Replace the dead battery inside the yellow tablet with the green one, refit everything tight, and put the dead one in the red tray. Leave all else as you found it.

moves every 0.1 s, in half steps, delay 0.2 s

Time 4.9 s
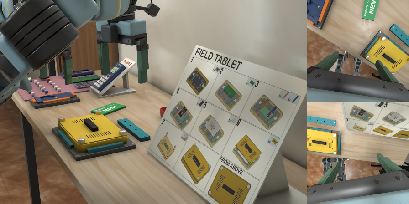C518 R481568520500600501574500432110e454530450 L426591604500600500574500433110e365547652

hold
R499490504
R498472511
R498450519
R498432527
R499424531
R497426532
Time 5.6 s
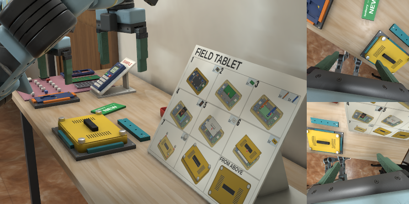C518 R480561523500600501574500433110e453525452 L426591604500600500574500433110e365547652

R498436527498500500500
R499452521
R500472510
R501488504
R500498500
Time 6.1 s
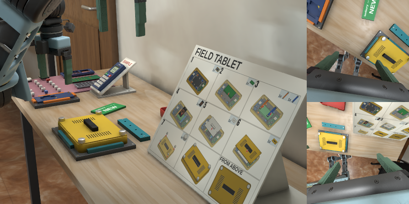C518 R480544530500600500574500433110e450513463 L425591604500600500574500433110e365547652

hold
hold
B500499499
B500496497
B500492494
B500487491
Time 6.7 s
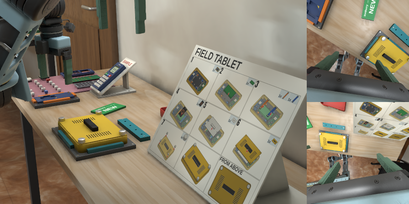C518 R480543530500600500574500432110e449512464 L426591604501600500574499433110e365547652

B500483488
B500479485
B499476482
B499472480
B499469478
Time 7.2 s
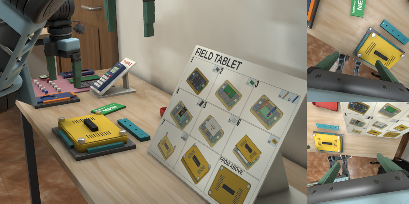C518 R486543518500600500571500429110e452512455 L435591594500600500571499430110e375547646

B499467476
B499466474
B499464473
B499462472
B499461472
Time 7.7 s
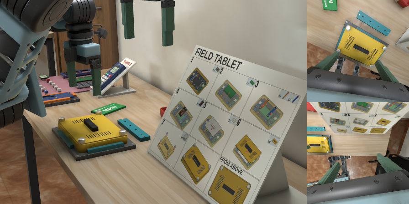C518 R496543493500600500564500423110e457512434 L452591574500600500565500424110e397547631

B499462472
B499462472
B499463472
B499464473
B499465475
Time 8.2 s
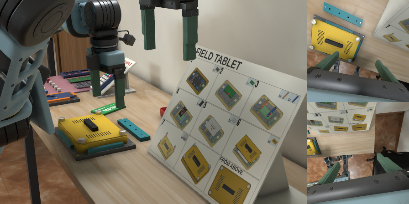C518 R506543463500600500556500417110e460512408 L471591547500600500556500417110e421547610

B499467476
B499470478
B500473480
B500476483
B500480485
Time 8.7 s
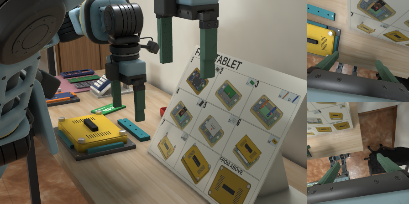C518 R512543434500600500548500412110e461512381 L485591521500600500548500412110e444547586

B499484488
B500488491
B500492494
B500496497
hold
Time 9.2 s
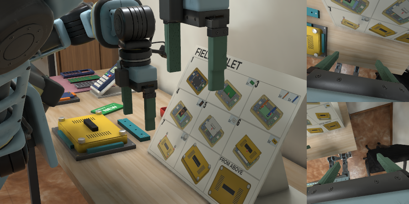C518 R513543422500600500544500410110e461512372 L490591510500600500544500410110e451547578

hold
hold
hold
L486504518500532500460
L468510539500568500460
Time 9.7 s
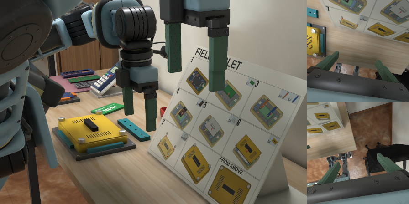C518 R513543421500600500544500410110e461512371 L490591510500600500544500410110e452547576

L453514561500588500460
L444518573500598500460e453528577
L437520579500604500460
L435518579500604502468
L435518579500604502500
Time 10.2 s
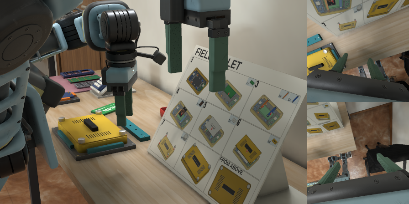C518 R513543421500600500544500410110e461512370 L480595523501600499476500403053e445553589

L437520579500604502500
L437520579500602502500e420534562
L438518577500600502500e417530555
L440518574500598500500e411528548
L442518574500596500500e405528543
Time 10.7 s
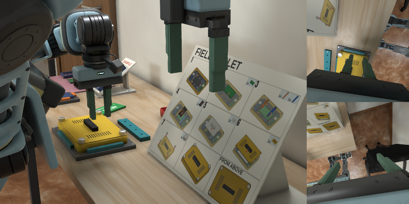C518 R513543421500600500544500410110e461512370 L463600545500600499407500464028e427563608

L443518571500594500500e400526538
L445518569500594502500e400520530
L446516566502592501500e399516524
L448516566502588500500e398510514
L449516564500584500500e395506509
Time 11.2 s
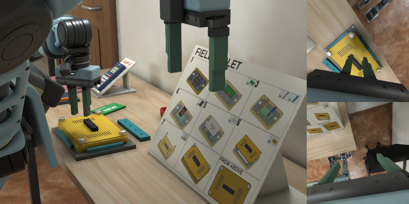C518 R513543421500600500544500410110e461512370 L448605564500600499413500549028e401570620

L451514561500584502500e396502504
L450514559500584502500
L455514554500582500500
L464516546500578500500
L475514533500562500500
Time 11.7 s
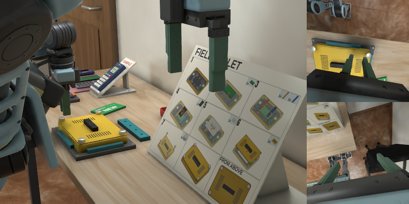C518 R513543421500600500544500410110e461512370 L434609581500600500472500596028e373571622

L489506515500532500500
hold
L500500500
hold
L500504502
L505512503
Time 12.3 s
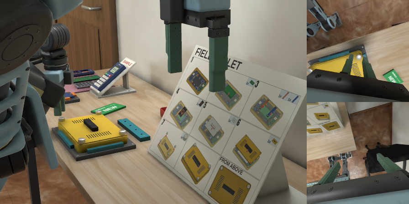C518 R513543421500600500544500410110e461512370 L430611587500600500507500600028e361571620

L505518505
L503520503
L500518502
L500516500
L500510500
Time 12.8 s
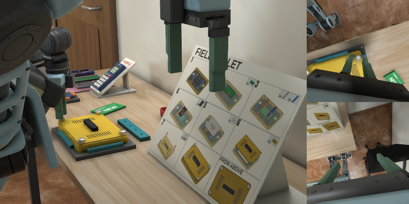C518 R513543421500600500544500410110e461512370 L431614588500600500507500600028e361571620

hold
L500502500
L500502500500502500482
L500500500
L500498500500500500500
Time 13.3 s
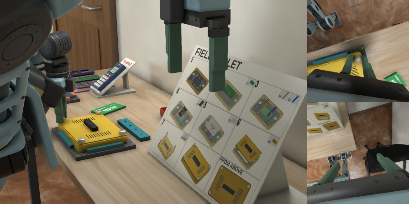C518 R513543421500600500544500410110e461512371 L431617588500600500507500600028e361572620

hold
hold
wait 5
L500496500500454500500
L500496500500406500500
L500498500500388500500
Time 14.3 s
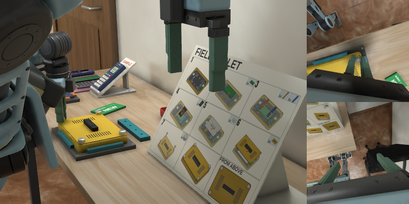C518 R513543421500600500544500410110e461512371 L431617588500600500508500600017e361572620

L500498500502388500500
L500496500502386500500
L500498500502386500500
L500498500502386500500e499490502
L500498500502388500500
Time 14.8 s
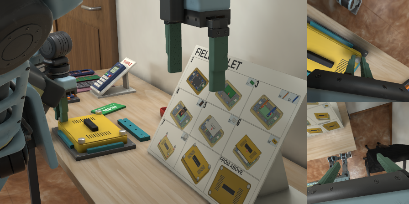C518 R513543421500600500544500410110e461512371 L431617588500600500423500563017e361572620

L500498500502388500500
L500498500500388500500
L500498500500386500500
L500498500502386500500
L500498500502386500500
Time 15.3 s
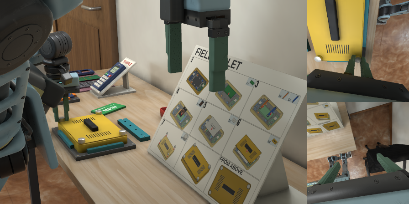C518 R513543421500600500544500410110e461512371 L431617588500600500406500465017e361571620

L500498500502386500500
L500498500500386498500
L500498500501388498500
L500498500502388500500
L500498498500388500500
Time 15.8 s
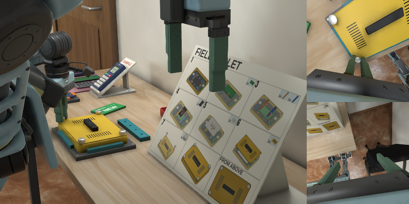C518 R513543421500600500544500410110e461512371 L431617588500600500484500401017e361572620

L500498500500386500500
L500498500500386500500e500492502
L500498500502386500500
L500498500502388500500
L500498498500388500500
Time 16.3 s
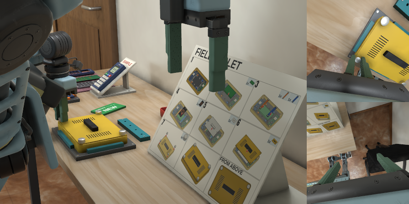C518 R513543421500600500544500410110e461512371 L431617588500600500577500437017e361571620

L500498500500386500500
L500498500502386500500
L500498500502394500510
L500498500500434500508
L500500500500476500500
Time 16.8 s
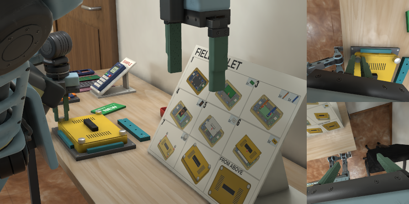C518 R513543421500600500544500410110e461512371 L431617588500600500594500535017e361571620

hold
L500500498500508500500
L500500498500546500500
L500500500500586500500
L500500500500606500500
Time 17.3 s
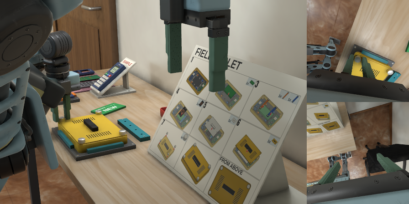C518 R513543421500600500544500410110e461512371 L431617588500600500580500560025e361571620

L500500500498610500500
L500500500498612500500
L500500502500610500500e500494500
L500500500500610500500
L500500500500610500500
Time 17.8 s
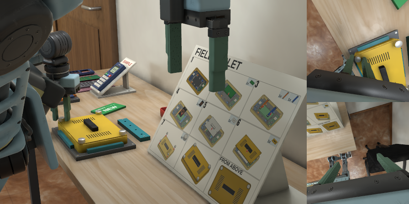C518 R513543421500600500544500410110e461512371 L431616588500600500596500472025e361572620

L500500500500610502500
L500500500500610502500
L500500500498610500500
L500500500498610500500
L500500500500610500500
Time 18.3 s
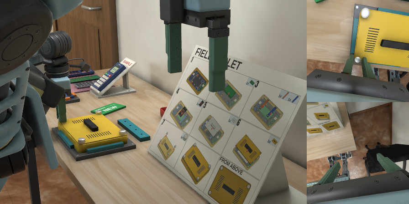C518 R513543421500600500544500410110e461512371 L431616588500600501527501404025e361572620

L500500500500610500500
L500500500500610500500
L500500500500610500500e500494500
L500500500500610500500
L500500500500612500500
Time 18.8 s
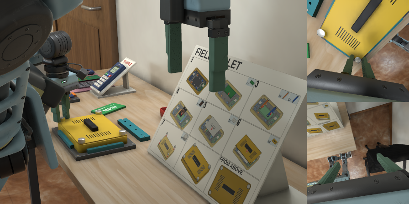C518 R513543421500600500544500410110e461512371 L431616588500600500432500427025e361572620

L500500500499612502500
L500500500499610502500
L500500500500610500500
L500500500500610500500
L500500500500610500500
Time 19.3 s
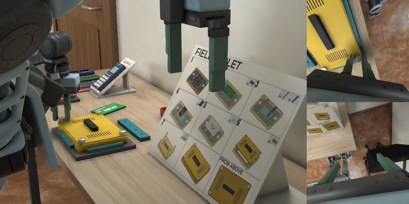C518 R513543421500600500544500410110e461512370 L431617588500600500402500520025e361572620

L500500500498602500500
L500500500498564500500
L500500500500524500500
L500500500
L500500500500500500485
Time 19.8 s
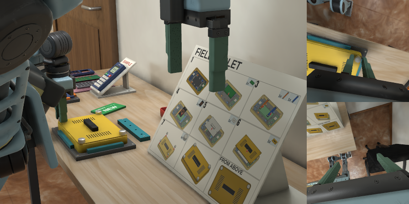C518 R513543421500600500544500410110e461512370 L431617588500600500453500588025e361572620

hold
hold
L500500500
L500500500500492500500
L500500500500454500500e498494500
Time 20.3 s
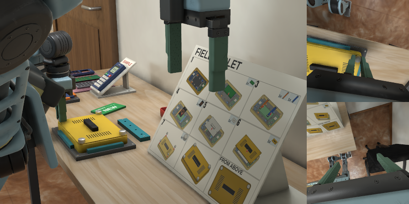C518 R513543421500600500544500410110e461512370 L431617588500600500455500589017e361572620

L500500500500414500500
L500500500502394500500
L500500500502390500500
L500500500502390500500
L500500500502390500500
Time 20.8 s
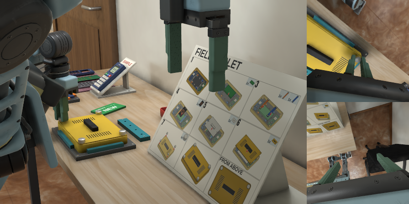C518 R513543421500600500544500410110e461512370 L431617588500600500416500554017e361572620

L500500500502390500500
L500500500500390500500
L500500500500390500500
L500500500502390500500e499494502
L500500500502390500500
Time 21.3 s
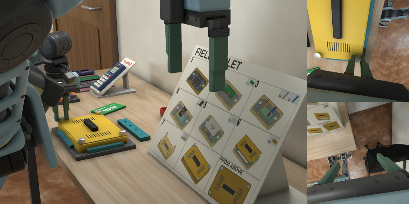C518 R513543421500600500544500410110e461512370 L431616588500600500410500457017e361572620

L500500500502390500500
L500500500501390498500
L500500500501390498500
L500500500500390500500
L500500500500388500500
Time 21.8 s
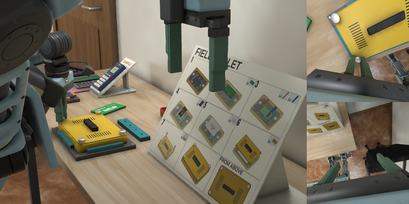C518 R513543421500600500544500410110e461512370 L431616588500600500489500401017e361571620

L500500500500390500500
L500500500502390500500
L500500500502390500500e500492502
L500500500502390500500
L500500500500388500500
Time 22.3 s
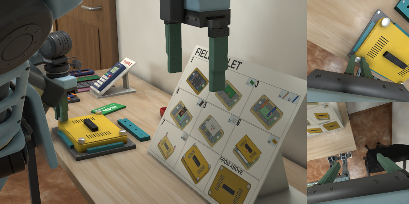C518 R513543421500600500544500410110e461512370 L431616588500600500579500439017e361572620

L500500500500388500500
L500500500500390500500
L500500500502398500510
L500500500502436500508
L500500500500476500500
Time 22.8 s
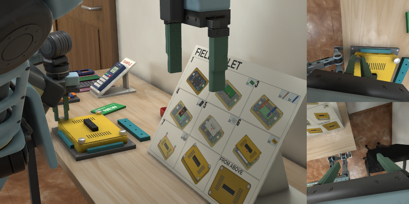C518 R513543421500600500544500410110e461512370 L431616588500600500593500536017e361571620

hold
hold
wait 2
L500502500
hold
L500502500
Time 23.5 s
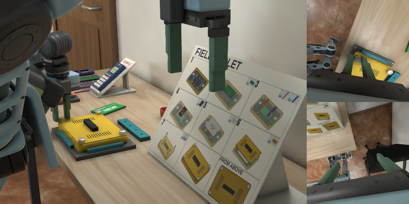C518 R513543421500600500544500410110e461512370 L431616588500600500579500561025e361571620

hold
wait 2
L500500500500544500500
L500500500500590500500
L500500500500610500500
L500500500500610500500
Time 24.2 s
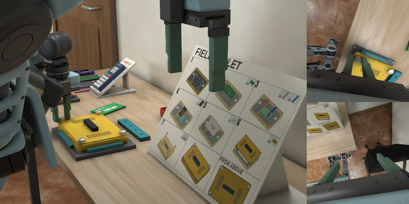C518 R513543421500600500544500410110e461512370 L431617588500600500586500551025e361571620

L500500500498610500500
L500500500498610500500
L500500500500610500500
L500500500500610500500e500496500
L500500500500610500500
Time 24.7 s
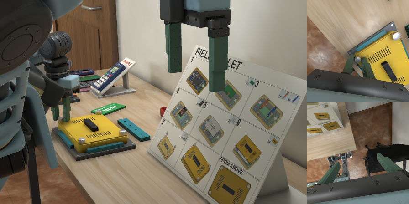C518 R513543421500600500544500410110e461512370 L431617588500600500589500454025e361572620

L500500500500610500500
L500500500500612502500
L500500500500612502500
L500500500498610500500
L500500500498610500500
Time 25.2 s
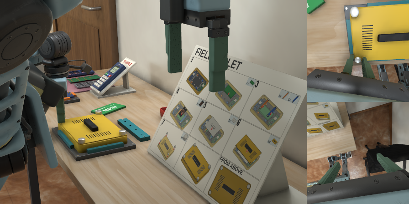C518 R513543421500600500544500410110e461512370 L431617588500600500506500400025e361572620

L500500500500610500500e500492502
L500500500500610500500
L500498500500610500500
L498500500500610502500
L500500500500610500500
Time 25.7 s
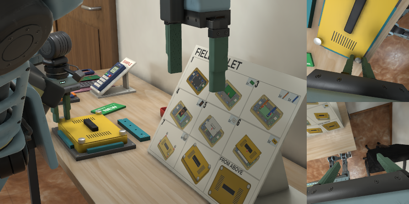C518 R513544421500600500544500410110e461512371 L431617588501600500418500442025e361571620

L500500500498610500500
L500500500498610500500
L500500500500610500500
L500500500500610500500
L500500500500604500500
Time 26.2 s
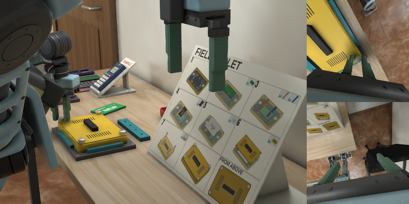C518 R513543421500600500544500410110e461512371 L431617588500600499408500539025e361571620

L500500500500566500500
L500500500500524500500
hold
L500500500500500500485
hold
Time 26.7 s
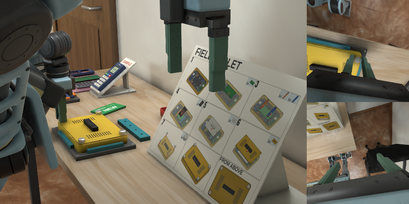C518 R513543421500600500544500410110e461512371 L430617588500600500455500589025e361572620

hold
hold
hold
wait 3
L500500500500492500500
L500500500500454500500
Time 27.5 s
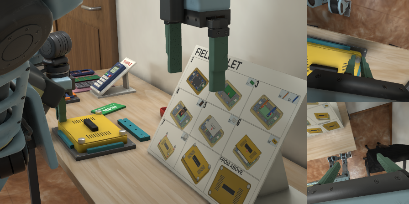C518 R513543421500600500544500410110e461512371 L430617588500600500455500590017e361572620

L500500500500414500500
L500500500500394500500e498494500
L500500500500390500500
L500500500502390500500
L500500500502390500500
